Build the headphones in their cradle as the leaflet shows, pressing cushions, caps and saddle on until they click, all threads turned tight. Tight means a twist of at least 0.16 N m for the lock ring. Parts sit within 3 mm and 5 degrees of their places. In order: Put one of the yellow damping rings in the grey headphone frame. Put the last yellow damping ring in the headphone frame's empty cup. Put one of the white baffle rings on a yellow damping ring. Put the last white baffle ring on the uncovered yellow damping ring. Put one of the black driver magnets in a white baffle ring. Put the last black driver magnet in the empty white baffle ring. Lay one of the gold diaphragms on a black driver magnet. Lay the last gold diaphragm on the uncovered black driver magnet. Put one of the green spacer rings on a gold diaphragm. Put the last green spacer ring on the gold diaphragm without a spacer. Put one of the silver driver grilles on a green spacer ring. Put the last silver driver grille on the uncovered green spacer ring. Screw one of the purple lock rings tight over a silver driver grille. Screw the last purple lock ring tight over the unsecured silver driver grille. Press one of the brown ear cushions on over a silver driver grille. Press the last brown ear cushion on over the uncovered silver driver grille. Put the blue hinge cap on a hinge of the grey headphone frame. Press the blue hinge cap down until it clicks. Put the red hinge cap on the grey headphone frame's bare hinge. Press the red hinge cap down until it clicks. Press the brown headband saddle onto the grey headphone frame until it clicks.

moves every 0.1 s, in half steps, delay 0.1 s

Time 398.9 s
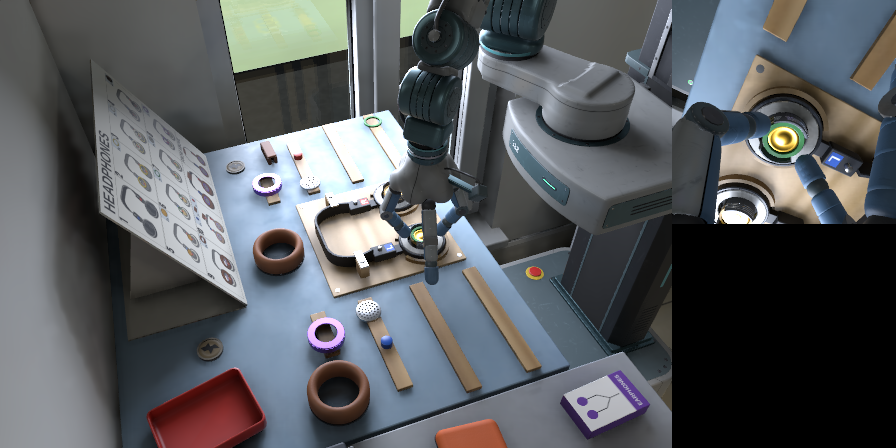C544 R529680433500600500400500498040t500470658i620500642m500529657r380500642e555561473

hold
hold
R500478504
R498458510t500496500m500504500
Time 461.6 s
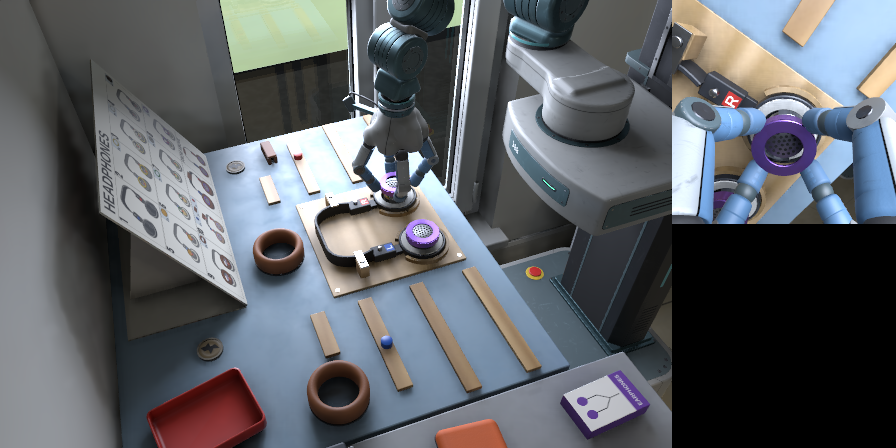C544 R520679463500600500599500514051t500465656i535500657m500535657r465500657e560561491

R500502500500584502500e508508500
R500500500500604502500
R498500500500608500500
R498500500500608500500
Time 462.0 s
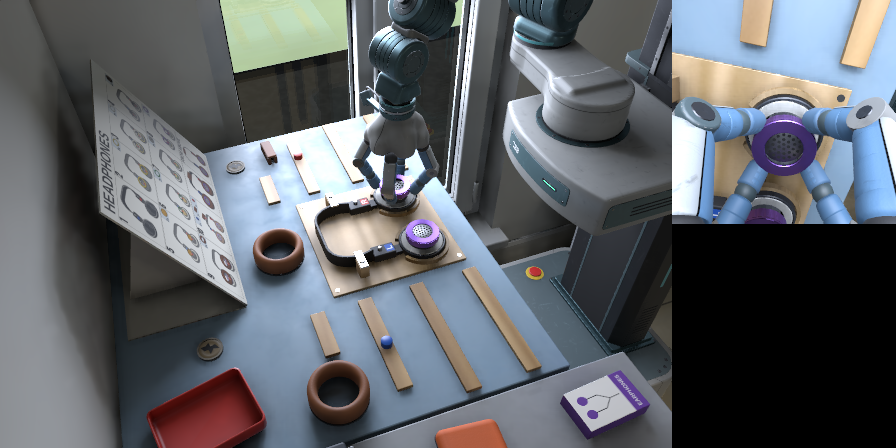C544 R520680463499600500594501465051t500465656i535500657m500535657r465500657e560562491

R500500500500610500500e506508500
R500500500500610500500
R500500500500608500500
R498500500500608500500
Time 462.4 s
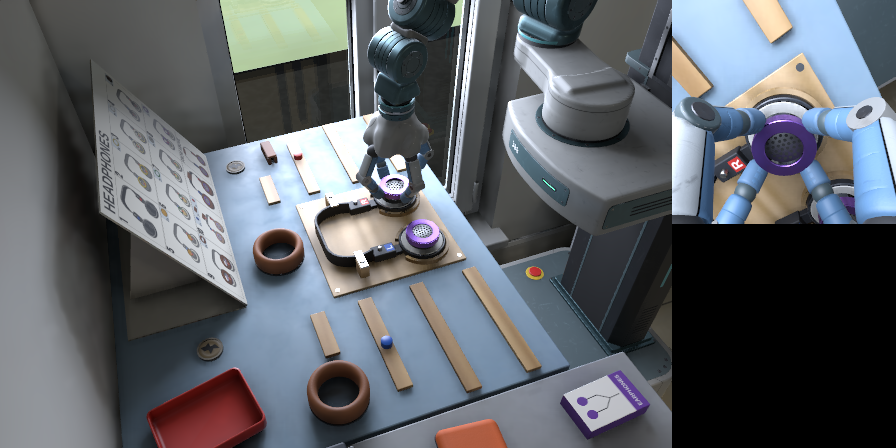C544 R520680463500600500540500408051t500465656i535500657m500535657r465500657e561563491

R500500500500608500500e508506502
R500500500500608502500
R500500500500608502500
R498500500500608500500e506508500
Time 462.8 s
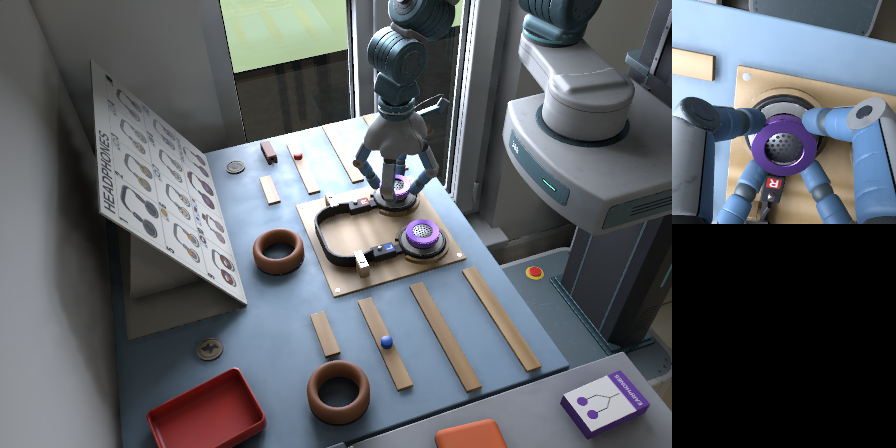C544 R520680463500600500463500407051t500465656i535500657m500535657r465500657e562564491

R498500500500608500500
R500500500500610500500
R500500500500610500500
R500500500500608500500
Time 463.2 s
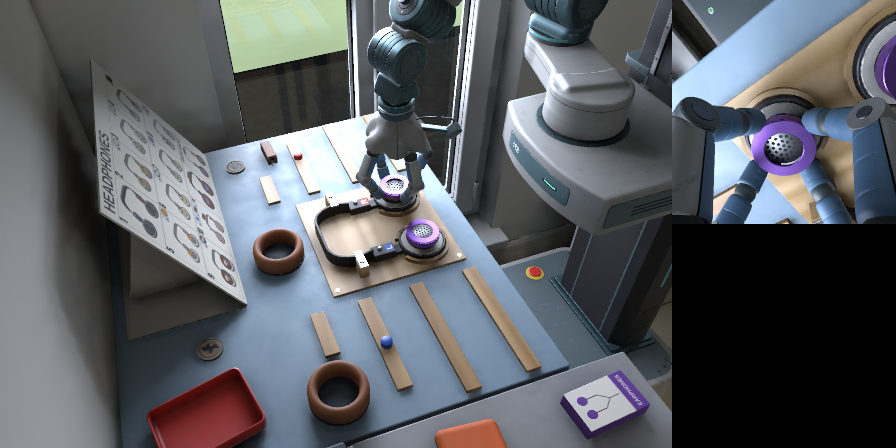C544 R520680463500600500408501461051t500465656i535500657m500535657r465500657e563566491

R500500500500608502500
R500500500500608502500
R500500500500608500500e494498500
R498500500500608500500
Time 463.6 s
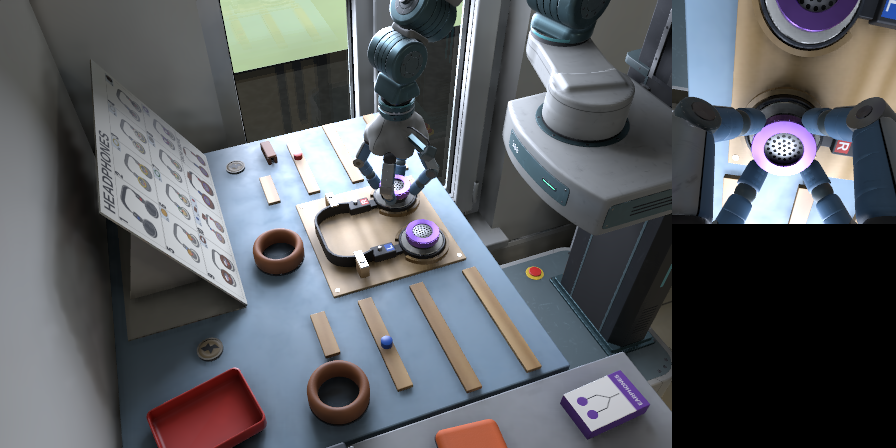C544 R520680463500600500408500538051t500465656i535500657m500535657r465500657e564566491

R498500500500608500500t500509497i483500493
R500500500500608500500
R500500500500610500500
R500500500500610500500
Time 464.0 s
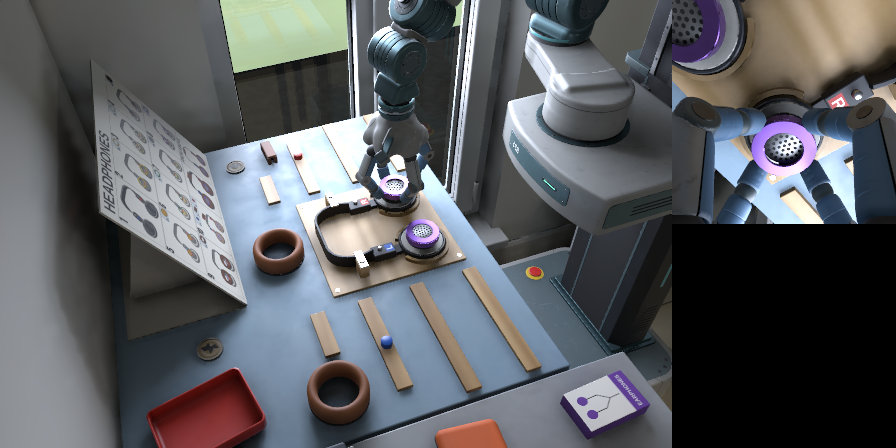C544 R520681463500600500462500592051t500465656i535500656m500535657r465500657e563566492

R500500500500608500500
R500500500500608500500
R500500500500602500500
R500500500500564500500
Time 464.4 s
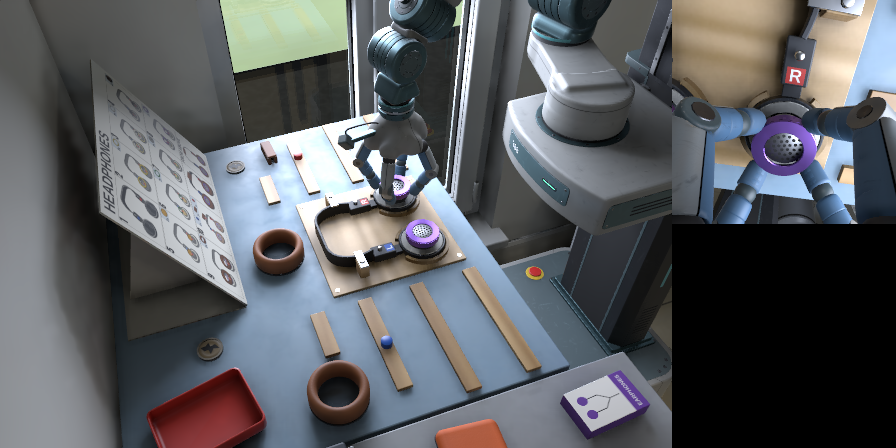C544 R520681463500600499539500592051t500465656i535500656m500535657r465500657e564566492

R498500500502524500500
hold
hold
R500500500500504500500t500507498i487500496m500487496r512500496
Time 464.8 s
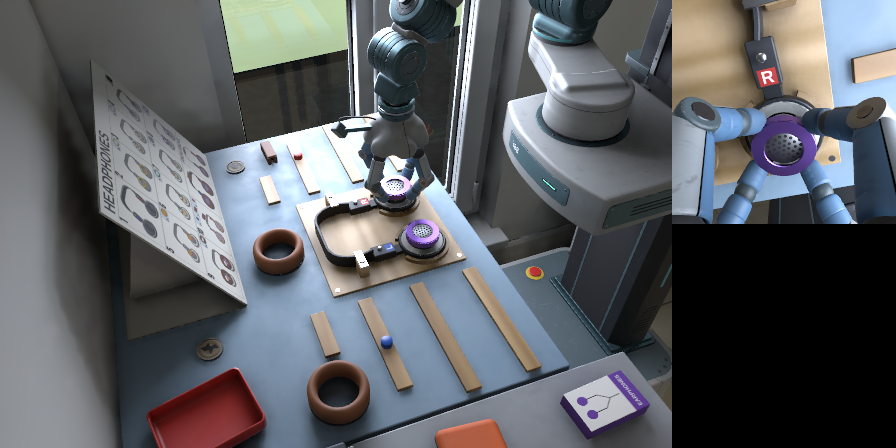C544 R520681463500600500564500577051t500465656i535500656m500535657r465500657e564566491

R500500500500506500500t500502500i496500499m500496499r504500499
Rt500499500i501500500m500501500r499500500
R500500500500494500500t500497500i503500500m500503500r497500500
R500500500500456500500i502500500r498500500
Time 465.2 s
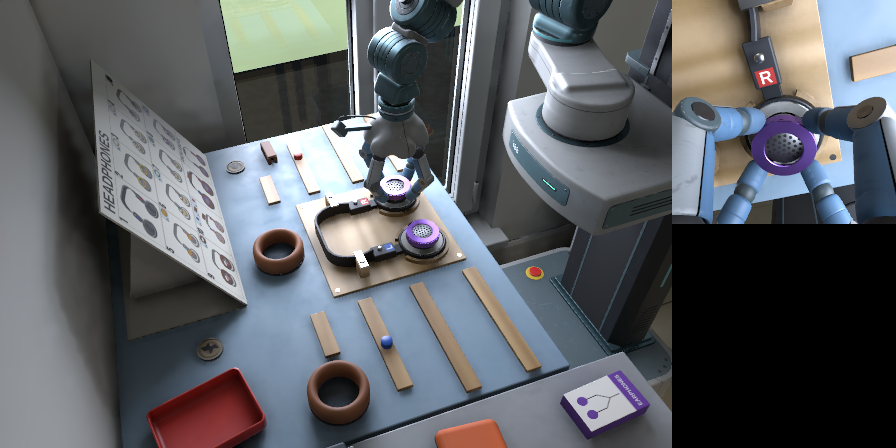C544 R520681463500600500566500575053t500464657i536500657m500536657r464500657e564566491

R500500500500416500500
R498500500500394500500
R500500500500390500500t500499500i501500500m500501500r499500500e496498500
R500500500500390500500r498500500
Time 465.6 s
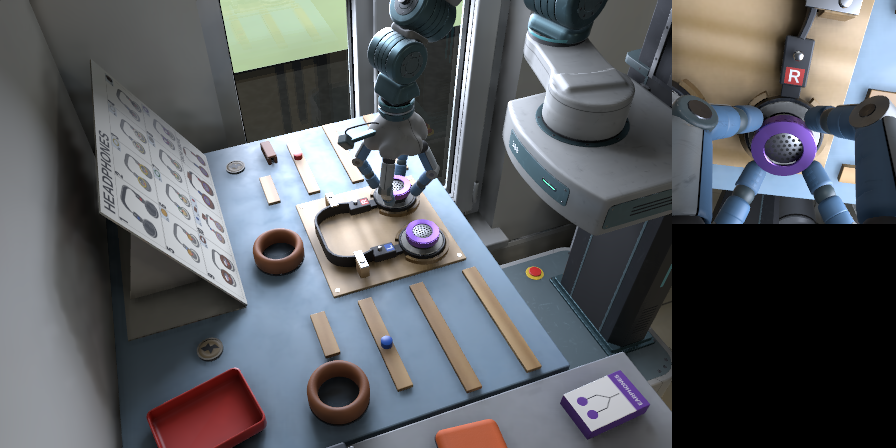C544 R520681463500600500521500598057t500462657i538500657m500538657r462500657e563565491

R502500500500390500500i501500500m500501500r499500500
R500500500500390498500i501500500m500501500r499500500
R498500500500390498500t500499501i501500501e494498500
R500500500500390500500i501500501
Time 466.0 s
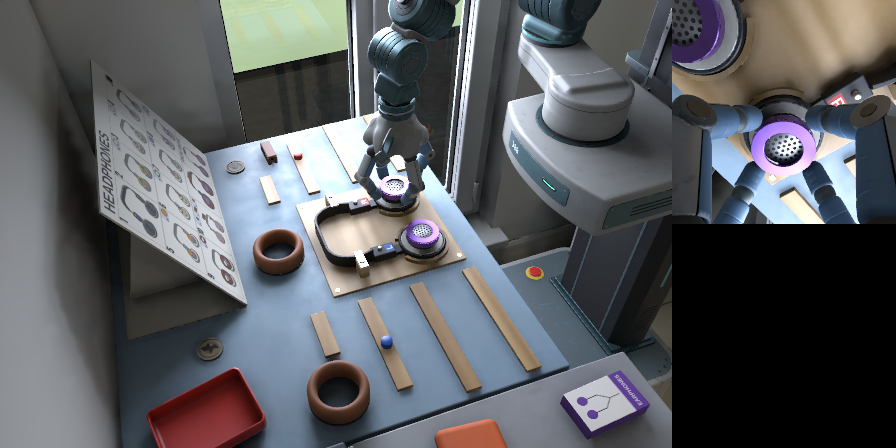C544 R520681463500600500444500583059t500461657i539500657m500539657r461500657e561564491

R500500500500390500500
R500500500500390500500i501500500m500501500
R500500500500390500500r499500501e494498498
R500500500500390500500
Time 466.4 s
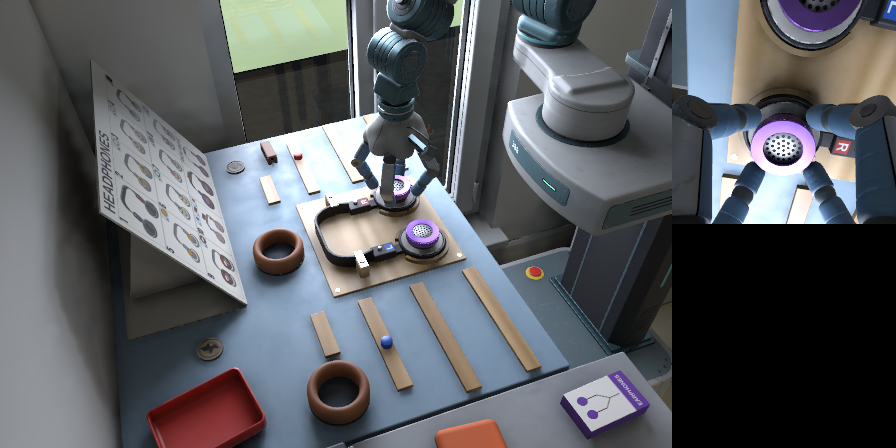C544 R520681463500600500402500517061t500460658i540500658m500540657r460500657e560563491

R500500500500390500500
R500500500500390500500e498496500
R500500500500390500500
R500500500502390500500
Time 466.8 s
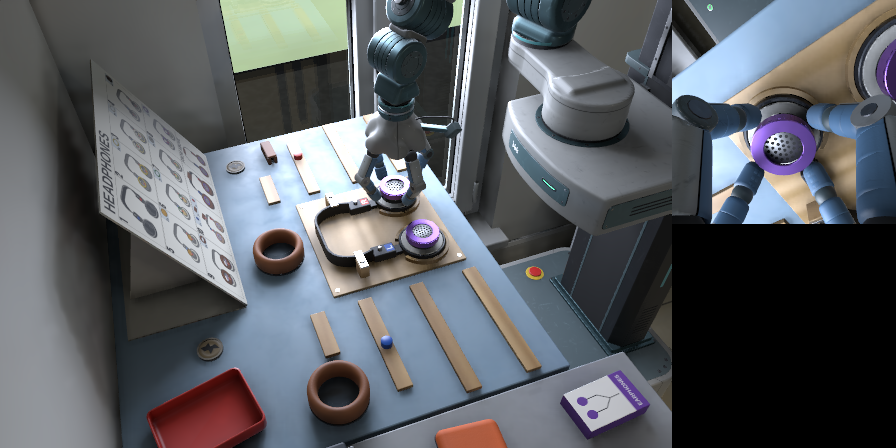C544 R520681463500600500419500441062t500460658i541500657m500540657r459500658e559562491

R500500498502390500500e498500496
R500500498500390500500
R500498500500390500500
R498500500500390500500
